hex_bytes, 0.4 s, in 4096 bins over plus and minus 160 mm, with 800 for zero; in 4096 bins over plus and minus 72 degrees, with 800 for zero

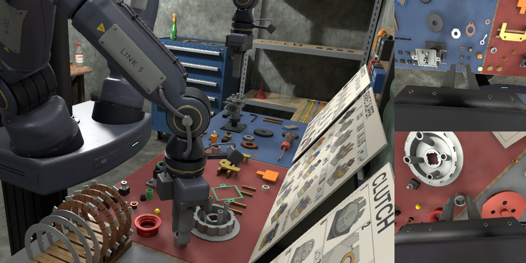R 0 379 515, 0 100 0, 36 0 -93, 25. L 142 187 1081, 0 100 -1, -41 0 -91, 19. Base. Camera 411, 3 34 94, 100 -8 0

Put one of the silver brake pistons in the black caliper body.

8017FA6E6800800800DD1800800800800800800D3F800800800
